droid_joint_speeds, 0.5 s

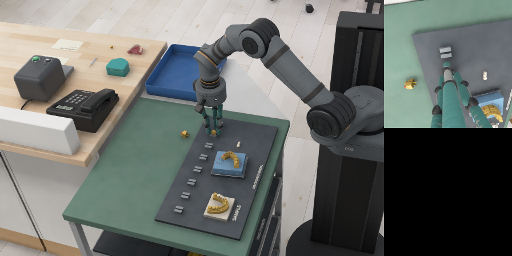R joints 32 79 47 87 -15 54 21, 41 -482 40, 0 0 -100, -56 83 0, 26. Torso joints 775. Base. Camera 1315 -8 1255, -69 -30 -66, -33 94 -9

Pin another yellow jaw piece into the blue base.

[0.00, 0.00, 0.00, 0.00, 0.00, 0.00, 0.00, 0.87, 0.000, 0.000, 0.000, 0.000]
